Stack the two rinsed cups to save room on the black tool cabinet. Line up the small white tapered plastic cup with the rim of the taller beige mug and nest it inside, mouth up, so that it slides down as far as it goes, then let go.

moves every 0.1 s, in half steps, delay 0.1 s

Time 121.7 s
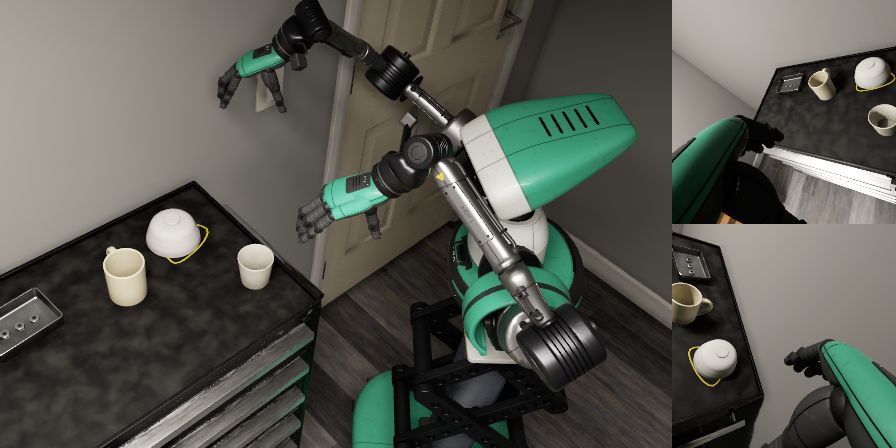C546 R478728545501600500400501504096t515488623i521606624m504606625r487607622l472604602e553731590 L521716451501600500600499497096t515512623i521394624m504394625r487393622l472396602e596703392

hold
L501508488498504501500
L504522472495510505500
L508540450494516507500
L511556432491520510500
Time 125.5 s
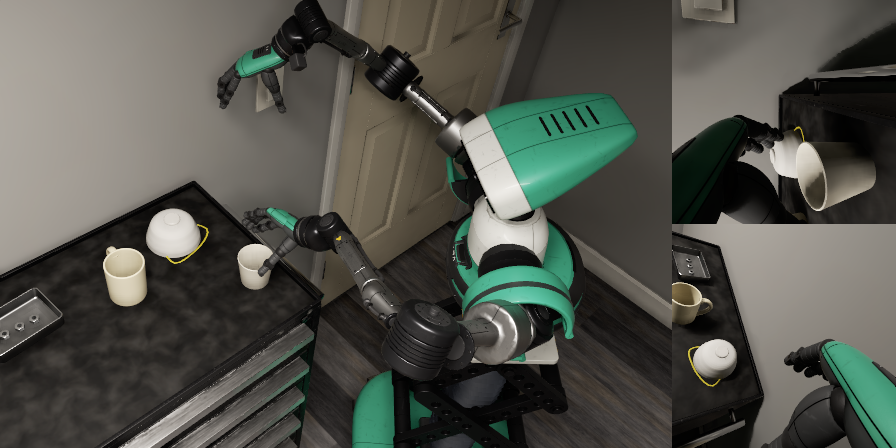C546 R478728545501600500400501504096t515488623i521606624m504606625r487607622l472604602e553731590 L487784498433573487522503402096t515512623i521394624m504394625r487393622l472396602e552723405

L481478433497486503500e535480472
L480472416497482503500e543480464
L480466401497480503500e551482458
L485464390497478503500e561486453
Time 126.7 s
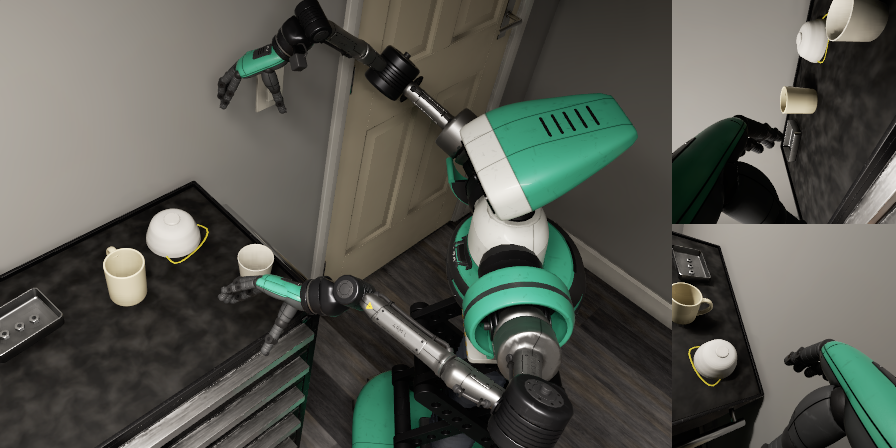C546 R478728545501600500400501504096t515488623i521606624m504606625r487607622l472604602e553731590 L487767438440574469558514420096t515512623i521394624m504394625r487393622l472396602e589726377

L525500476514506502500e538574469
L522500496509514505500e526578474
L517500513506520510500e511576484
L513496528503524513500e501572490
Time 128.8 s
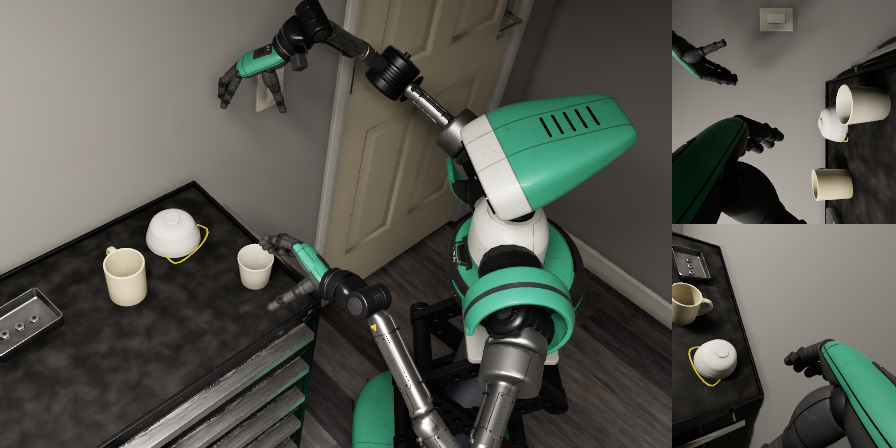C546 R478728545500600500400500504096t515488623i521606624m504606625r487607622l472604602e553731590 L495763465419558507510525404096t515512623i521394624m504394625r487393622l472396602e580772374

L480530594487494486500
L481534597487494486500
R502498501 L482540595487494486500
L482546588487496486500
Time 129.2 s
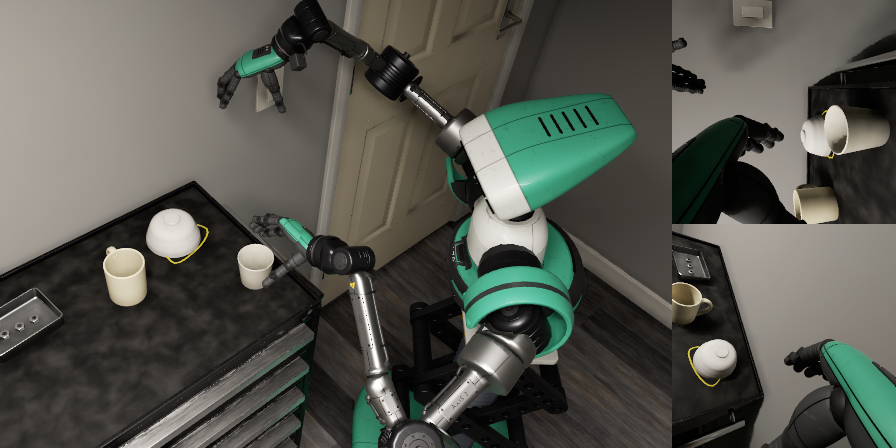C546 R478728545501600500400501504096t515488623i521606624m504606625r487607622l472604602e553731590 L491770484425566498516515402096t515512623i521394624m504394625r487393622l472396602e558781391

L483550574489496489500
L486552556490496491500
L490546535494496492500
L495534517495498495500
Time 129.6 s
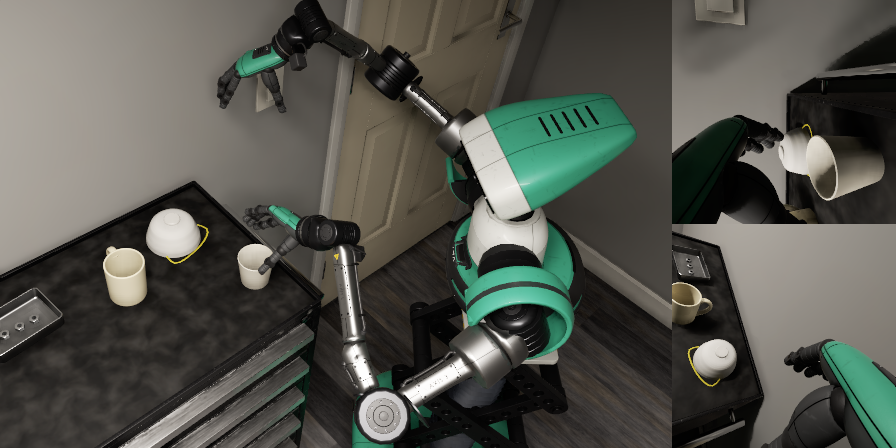C546 R478728545501600500400501504096t515488623i521606624m504606625r487607622l472604602e553731590 L488781498431572489520505402096t515512623i521394624m504394625r487393622l472396602e547783407

L500518506
L502506501
hold
hold
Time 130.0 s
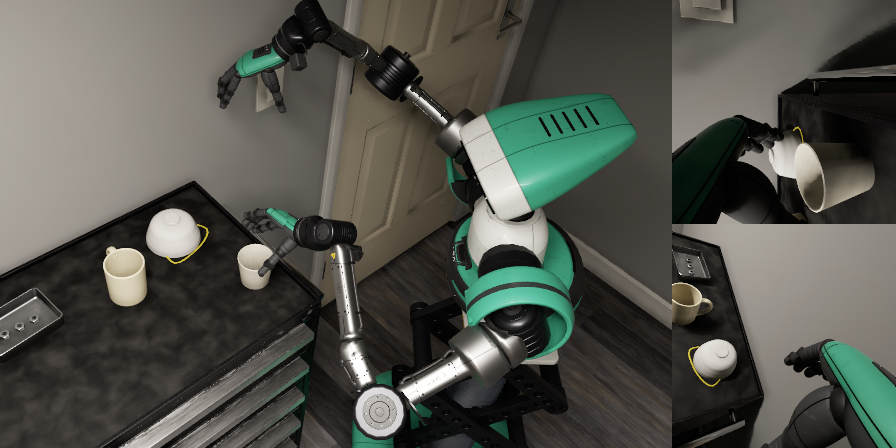C546 R478728545501600500400501504096t515488623i521606624m504606625r487607622l472604602e553731590 L488785500433573488521503402096t515512623i521394624m504394625r487393622l472396602e546785410

L499510502t500498501i500502501m500503500r500503500l500502501
L501520504t500496501i500505501m500505500r500505500l500503502
L501530504t500496501m500505500r500505500
L501532502t500496501m500501500r500503500l500502501
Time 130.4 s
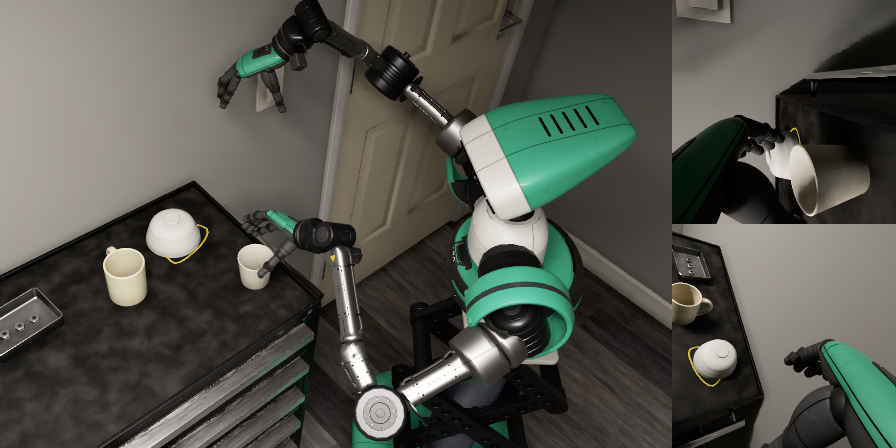C546 R478728545501600500400501504096t515488623i521606624m504606625r487607622l472604602e553731590 L487787500433573488521503402096t515509624i521398625m504398625r488397622l472398603e546786410

L502528501t500492502i500503501m500501500
L502518501t500499500i500501500m500501500
hold
L500502500
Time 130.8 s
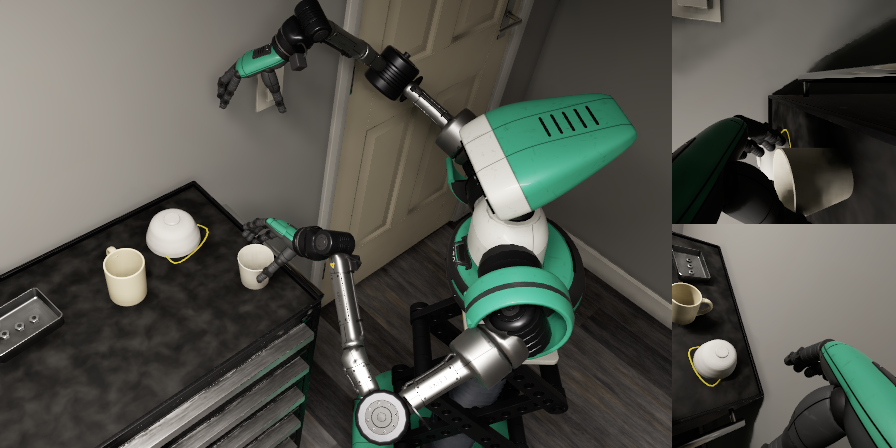C546 R478728545501600500400501504096t515488623i521606624m504606625r487607622l472604602e553731590 L488793500433573488521503402089t515504625i521401626m504399625r488399622l472400604e548788409

Li500499500
hold
Lt500497500i500503500m500503500r500503500l500498499
L498500499t500491500i500509500m500509500r500508500l500502501
L494502498t500488500i500511500m500512500r500512500l500505503
Lt500496500i500501500m500501500r500506500l501508504
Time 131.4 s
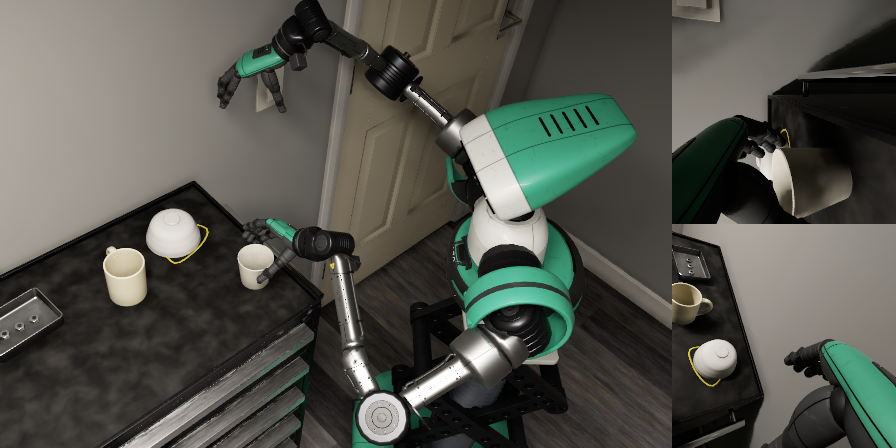C546 R478728545501600500400501504096t515488623i521606624m504606625r487607622l472604602e553731590 L487793500433573488521503402084t515503624i521405626m504403625r488403622l472399604e548788409

L498502499t500499500i500501500m500501500r500501500l500497499
Lt500499500r500502500l500499500
Lt500493500i500504500m500504500l500504502
Lt499498500i500501500m500502500r500502500l500502501
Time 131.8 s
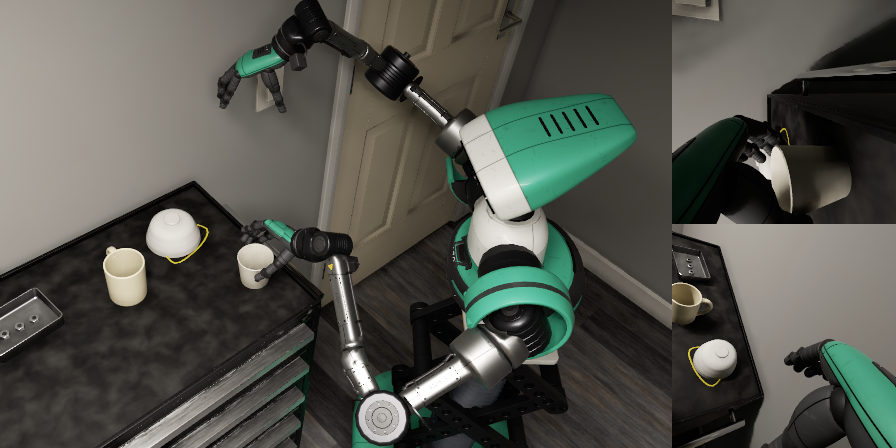C546 R478728545501600500400501504096t515488623i521606624m504606625r487607622l472604602e553731590 L487793500433573488521503402074t516497624i521409626m504408625r488409622l472402606e548788409

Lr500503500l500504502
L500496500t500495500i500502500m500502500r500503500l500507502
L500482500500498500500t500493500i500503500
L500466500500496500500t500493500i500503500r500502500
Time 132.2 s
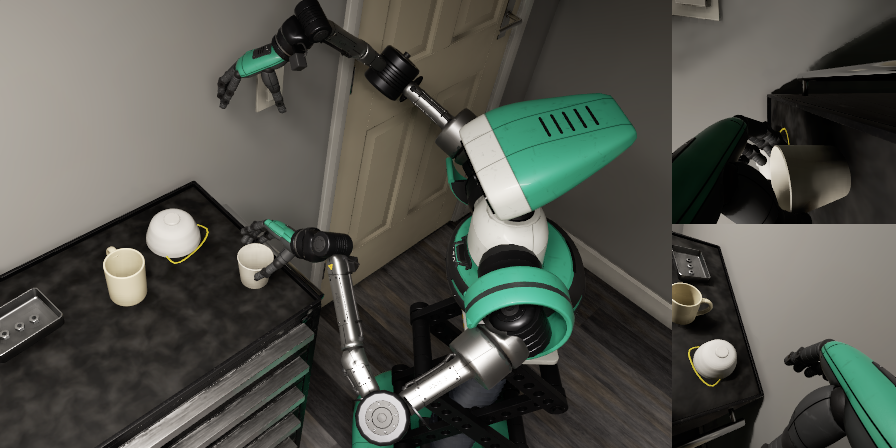C546 R478728545501600500400501504096t515488623i521606624m504606625r487607622l472604602e553731590 L487793500433573488521503402070t515495624i521410626m504409625r488413622l472408608e548788409

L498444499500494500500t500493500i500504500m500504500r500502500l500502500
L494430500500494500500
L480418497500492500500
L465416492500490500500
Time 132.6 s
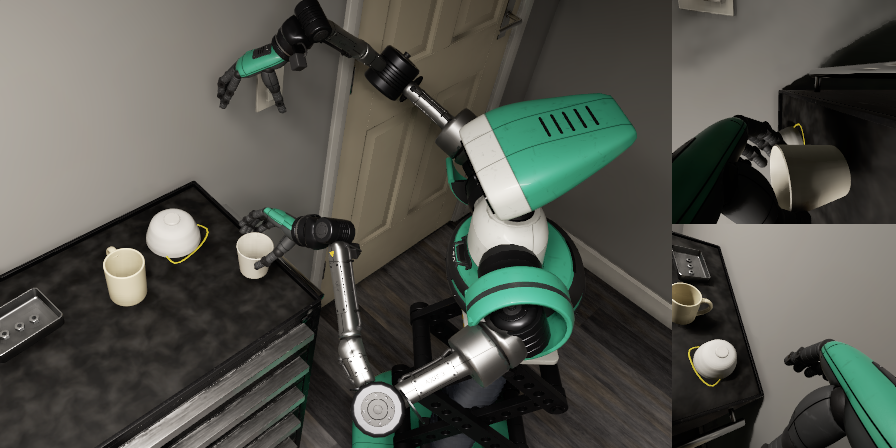C546 R478728545501600500400501504096t515488623i521606624m504606625r487607622l472604602e553731590 L486785500433573486524503403068t515493624i521411625m504409625r488415622l472414609e545784412

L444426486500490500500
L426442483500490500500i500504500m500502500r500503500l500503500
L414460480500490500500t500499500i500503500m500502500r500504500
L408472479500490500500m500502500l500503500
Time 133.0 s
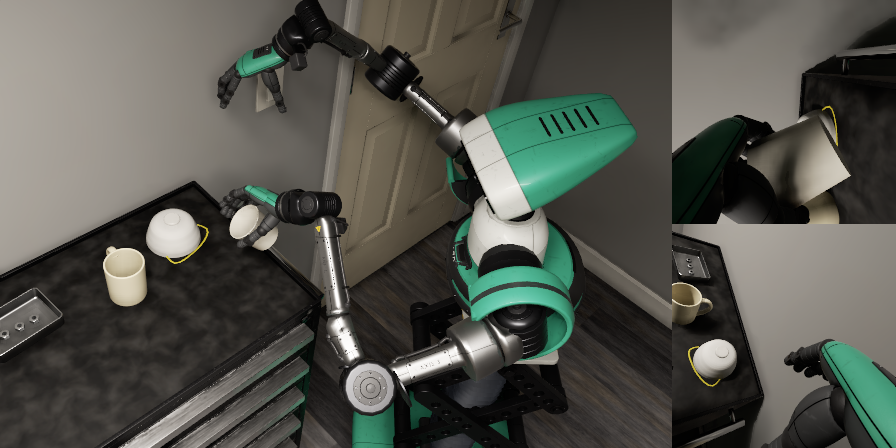C546 R478728545501600500400501504096t515488623i521606624m504606625r487607622l472604602e553731590 L475768497435573481531503405060t515488624i521414625m504413625r488416622l472415609e539775417

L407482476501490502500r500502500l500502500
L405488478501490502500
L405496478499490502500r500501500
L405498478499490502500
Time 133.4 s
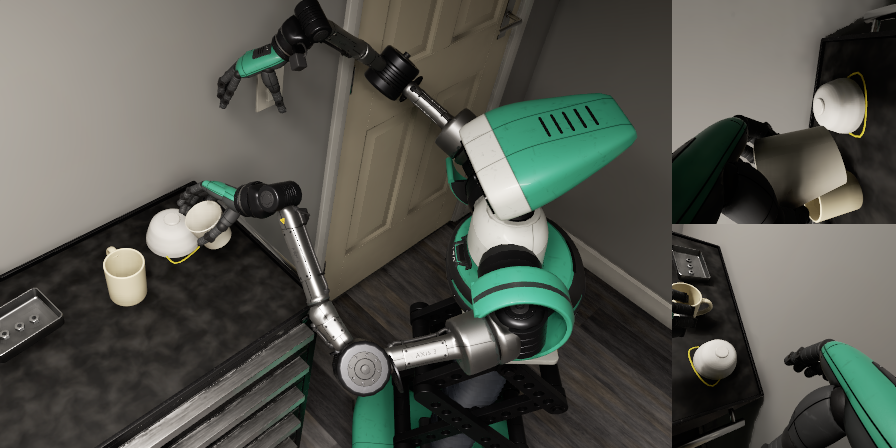C546 R478728545501600500400501504096t515488623i521606624m504606625r487607622l472604602e553731590 L455764493437574476538503408059t515489624i521415625m504415625r488420622l472418609e536769424

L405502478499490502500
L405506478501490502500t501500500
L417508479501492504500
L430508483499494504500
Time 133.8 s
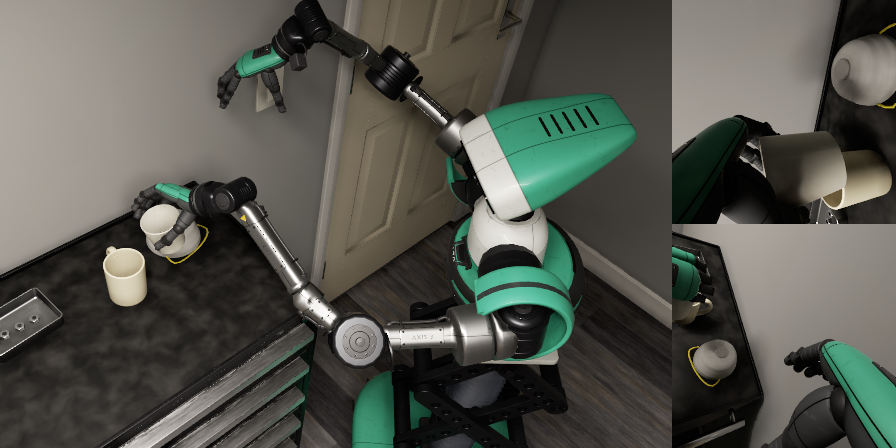C546 R478728545501600500400501504096t515488623i521606624m504606625r487607622l472604602e553731590 L435764488439574471545502411059t515489624i521415625m504415625r488420622l472418609e533762433

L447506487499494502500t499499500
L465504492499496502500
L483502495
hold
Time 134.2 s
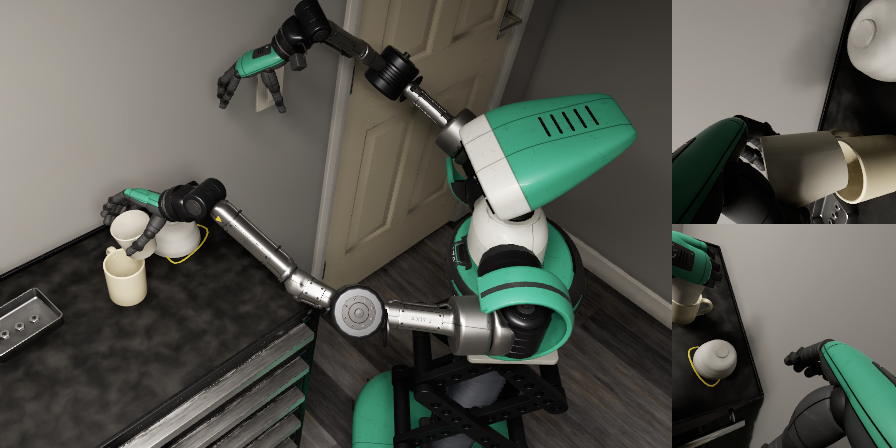C546 R478728545501600500400501504096t515488623i521606624m504606625r487607622l472604602e553731590 L423766485440574469549503413060t515490624i521415625m504415625r488420622l472418609e533756443

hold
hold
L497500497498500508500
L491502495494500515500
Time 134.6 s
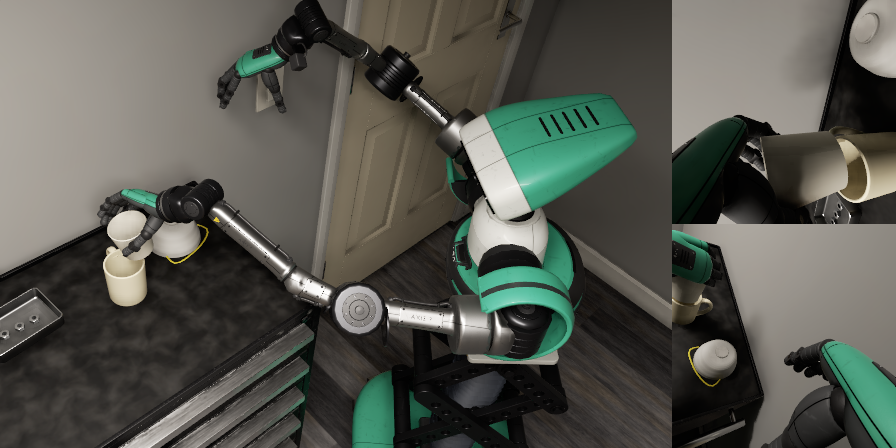C546 R478728545501600500400501504096t515488623i521606624m504606625r487607622l472604602e553731590 L423766485440573469549503413060t515490624i521415625m504415625r488420622l472418609e533756443

L488508492492500521500
L486512492492500523500
L486518490492500521500
L489518495493500517500
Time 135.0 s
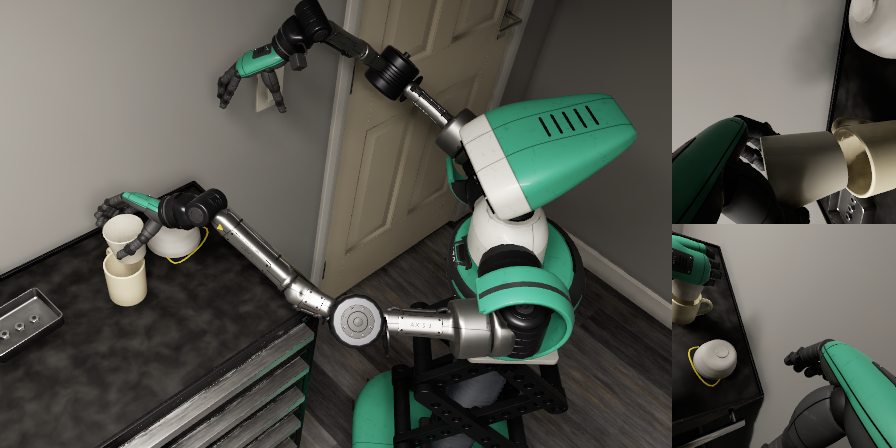C546 R478728545501600500400501504096t515488623i521606624m504606625r487607622l472604602e553731590 L420767484431563465548505413060t515490624i521415625m504415625r488420622l472418609e533761439

L495512496
hold
hold
hold
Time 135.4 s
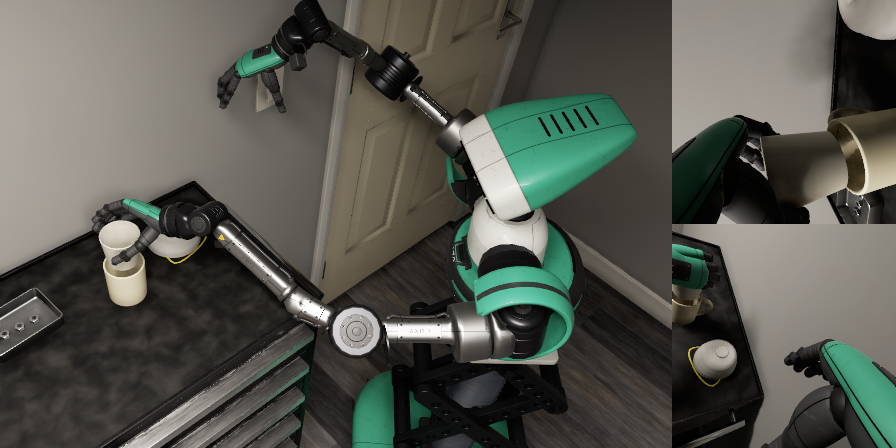C546 R478728545501600500400501504096t515488623i521606624m504606625r487607622l472604602e553731590 L418770483426557463548506412060t515490624i521415625m504415625r488420622l472418609e533764437

hold
L500514500e502502494
L499528502
L500538500
L500538500
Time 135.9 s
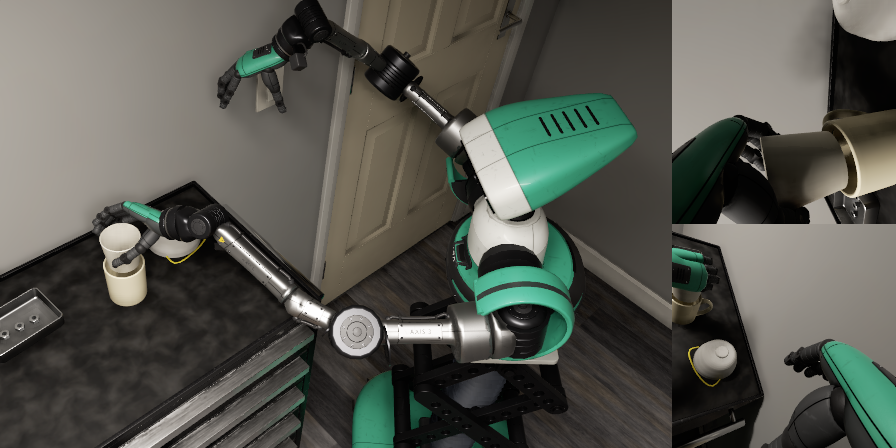C546 R478728545501600500400501504096t515488623i521606624m504606625r487607622l472604602e553731590 L418773483426557463548506412060t515490624i521415625m504415625r488420622l472418609e533765437

L500534500
L500526500
L500522500
L500516500
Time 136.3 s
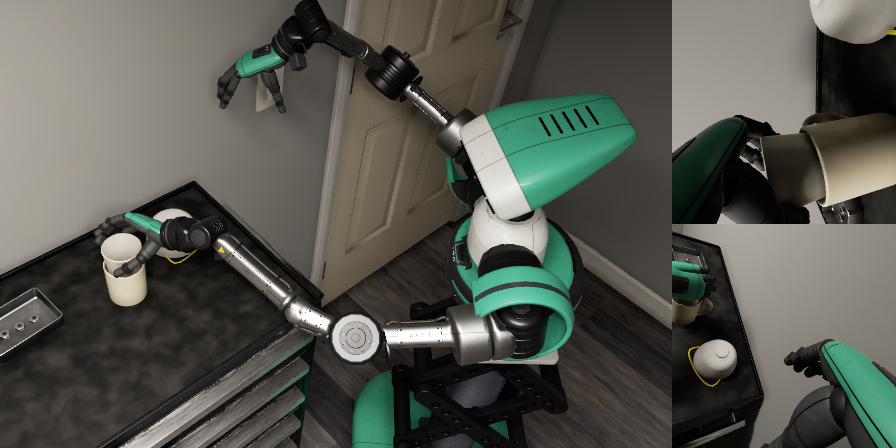C546 R478728545501600500400501504096t515488623i521606624m504606625r487607622l472604602e553731590 L418780483426557463548506412060t515490624i521415625m504415625r488420622l472418609e534769436

L502510501
hold
L501502498
hold
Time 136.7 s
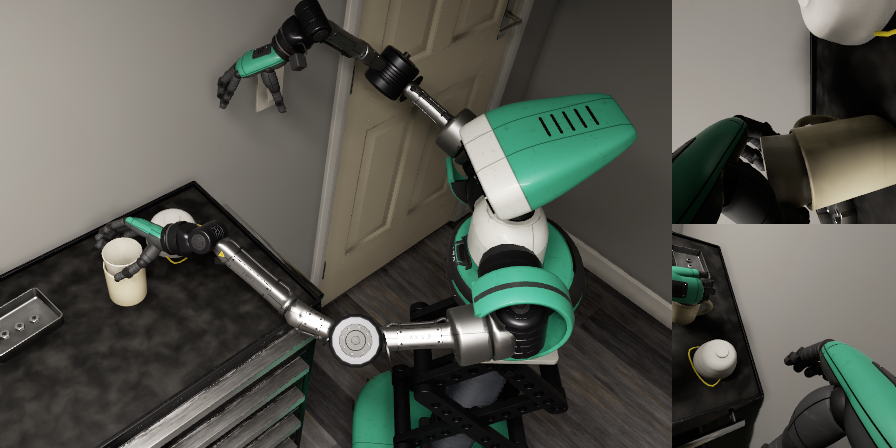C546 R478728545501600500400501504096t515488623i521606624m504606625r487607622l472604602e553731590 L418782483426557463548506412060t515490624i521415625m504415625r488420622l472418609e534770436

L500500500
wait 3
L502498501
hold
hold
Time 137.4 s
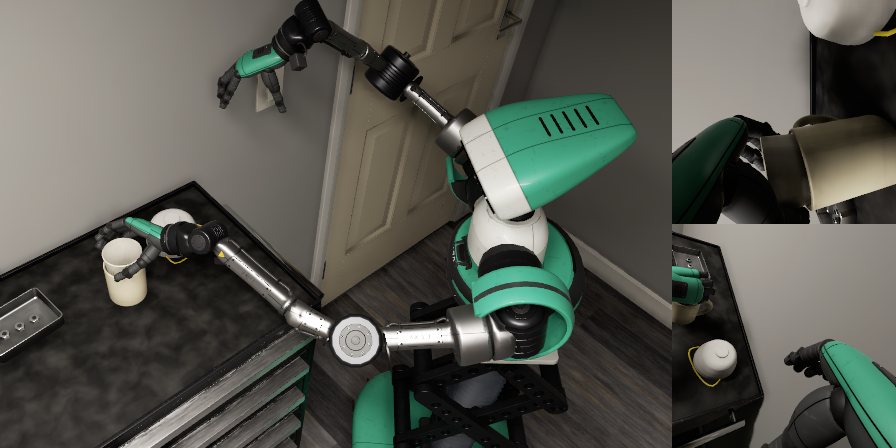C546 R478728545501600500400501504096t515488623i521606624m504606625r487607622l472604602e553731590 L418782483426557463548506412060t515490624i521415625m504415625r488420622l472418609e534770436

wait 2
Lt500501500i500501500
Li500499500m500499500r500499500l500499500
Lt500502500i500498500m500498500r500498500l500498500
Lt500502500i500497500m500497500r500497500l500497500
Lt500503500i500496500m500496500r500496500l500497500
Lt500510500i500492500m500492500r500487500l500489498
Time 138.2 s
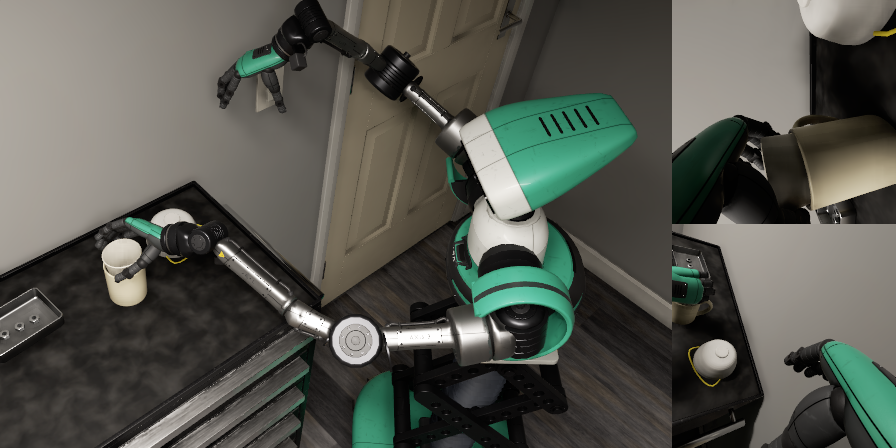C546 R478728545501600500400501504096t515488623i521606624m504606625r487607622l472604602e553731590 L418782483426557463548506412064t515492624i521413625m504413625r488419622l472416609e534770436

Lt500514500i500489500m500487500r500485500l500485496
Lt500513500m500488500r500484500l500487495
hold
Li500497500
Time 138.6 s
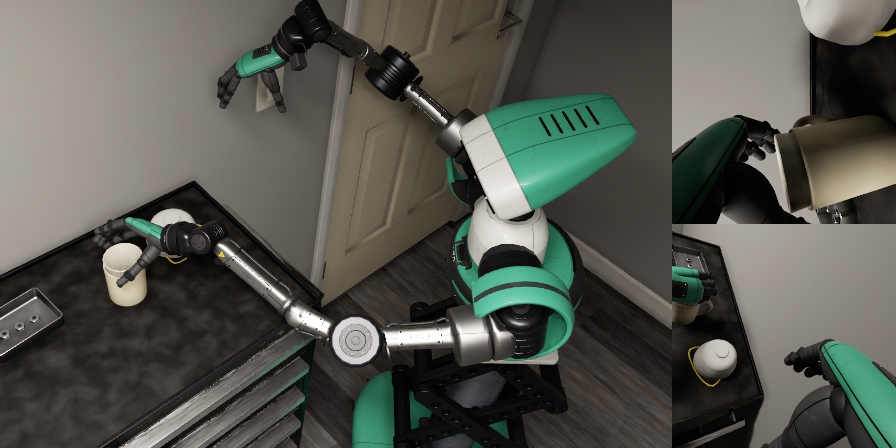C546 R478728545501600500400501504096t515488623i521606624m504606625r487607622l472604602e553731590 L418782483426557463548506412090t515506625i521401625m504400626r488402622l472402606e534770436

Li500497500
hold
hold
L502480499
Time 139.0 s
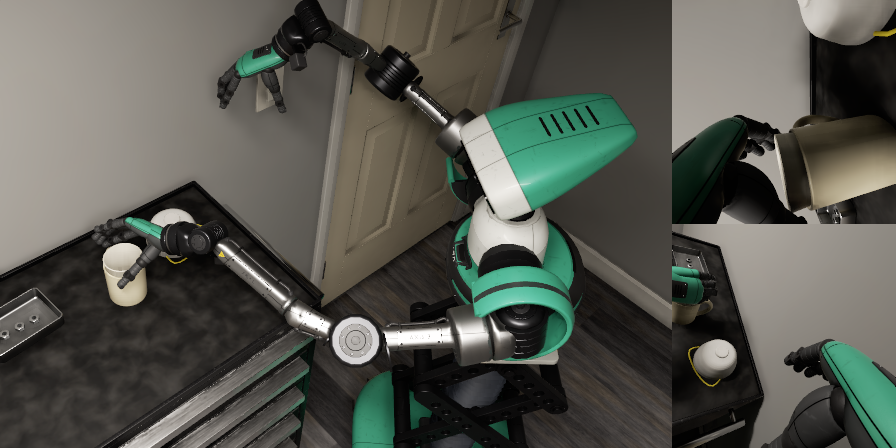C546 R478728545501600500400501504096t515488623i521606624m504606625r487607622l472604602e553731590 L418782483426557463548506412095t515508624i521398625m504398625r488398622l472399604e534770436

L507460498
L516436496
L528422495
L546418490
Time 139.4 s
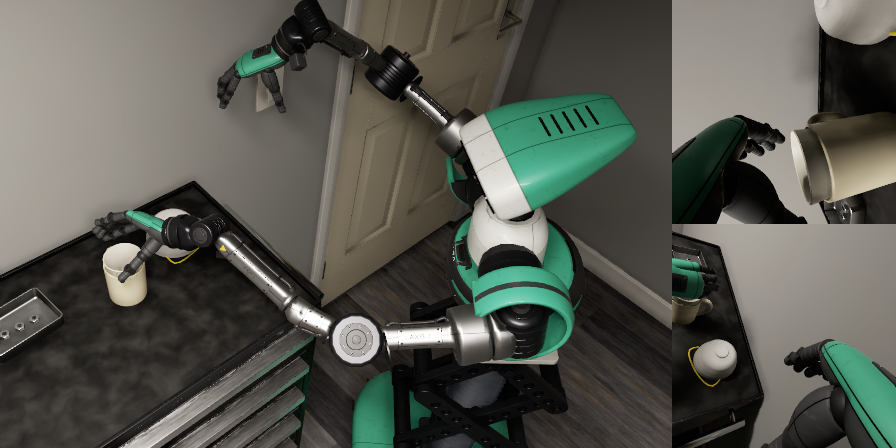C546 R478728545501600500400501504096t515488623i521606624m504606625r487607622l472604602e553731590 L419775483426557464548506412095t515508624i521398625m504398625r488398622l472399604e534768435

L563424484
L565440483
L558460487e510498457
L535482493e506496472
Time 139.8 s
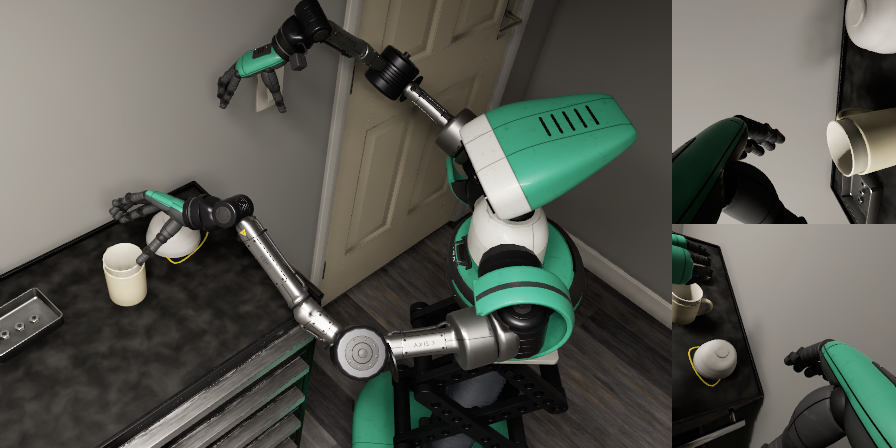C546 R478728545501600500400501504096t515488623i521606624m504606625r487607622l472604602e553731590 L431760480426556464548506412095t515508624i521398625m504398625r488398622l472399604e535766426

hold
L500500500
hold
hold
